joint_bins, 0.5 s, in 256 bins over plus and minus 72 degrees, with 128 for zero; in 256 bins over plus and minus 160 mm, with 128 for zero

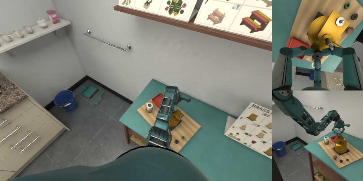R joints 2 29 73 -18 -66 -152, 602 -49 172, 0 0 -100, -89 46 0, 23, tips 0 -20 135, 17 10 136, -17 10 135. Torso joints 829. Base. Camera 101 27 918, 58 22 -78, 35 -93 0

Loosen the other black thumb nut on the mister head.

121 141 104 91 102 205 47 128 125 128 131 130 129 126 130 129 128 128 128 128
